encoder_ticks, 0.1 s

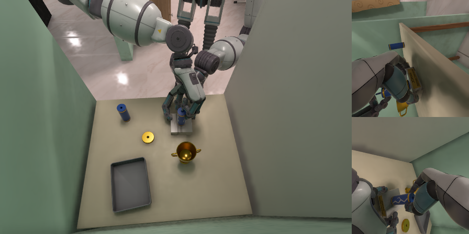R joints 100 29 -96 108 30 -61 34, 722 66 122, 37 -24 -90, 60 80 3, 16, tips 21 32 152, 23 82 154, 9 54 90. L joints 26 16 -25 114 6 -42 -63, 694 56 30, 84 25 -48, -28 96 1, 81, tips 20 -8 153, 29 -112 155, 5 -106 154. Torso joints 468. Base. Camera 1065 111 723, -46 -10 -88, -24 97 2
3186,2374,955,3277,2394,1350,2438,16,21,32,152,23,82,154,9,54,90,2346,2226,1760,3349,2121,1572,1336,81,20,-8,153,29,-112,155,5,-106,154,468,0,0,2048

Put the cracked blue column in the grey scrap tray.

3191,2375,958,3279,2403,1348,2434,0,23,51,147,26,61,148,9,54,86,2347,2227,1760,3345,2124,1574,1337,66,27,-39,150,29,-89,154,5,-96,152,467,0,0,2048
